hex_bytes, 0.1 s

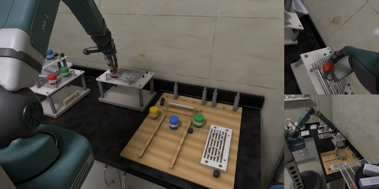R -169 418 912, 8 100 3, 4 -3 100, 33, tips 15 21 124, 24 69 126, 6 69 126. Base. Camera 601, -3 53 84, 100 6 0

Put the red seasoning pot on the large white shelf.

800800800800800800CEA800800800800800800800800800800800800
